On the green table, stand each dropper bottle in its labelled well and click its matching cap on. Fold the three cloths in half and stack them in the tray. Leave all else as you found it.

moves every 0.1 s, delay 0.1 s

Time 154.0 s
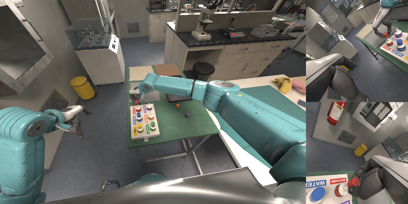C550 R475626357501600500419500558016t514529624i522561626m504559625e557564311 L426602306500600500513500401096t515512623i521394624m504394625e406604237 E492550

hold
R500500500
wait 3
R501502501
R501504501
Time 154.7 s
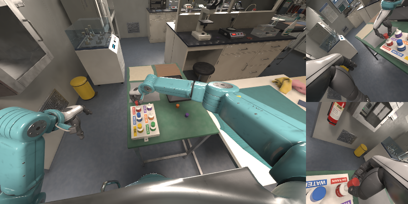C550 R475627357500600500419500558016t514529624i522561626m504559625e557565311 L426602306500600500513500401096t515512623i521394624m504394625e406604237 E492550

R501505500
R501504500
R501504500
R500505500
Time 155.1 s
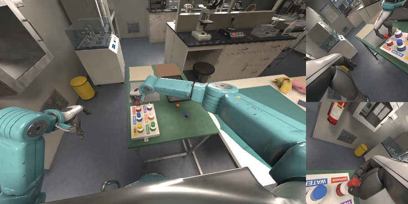C550 R475629358500600500419500558016t514529624i522561626m504559625e557566310 L426602306500600500513500401096t515512623i521394624m504394625e406604237 E492550

R500505500
R500505500
R500505500
R500505500
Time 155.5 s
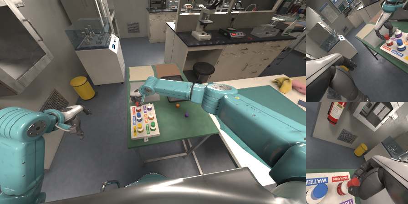C550 R475631358500600500419500558016t514529624i522561626m504559625e557567310 L426602306500600500513500401096t515512623i521394624m504394625e406604237 E492550

R500504500
R500504500
R500505500
R500505500
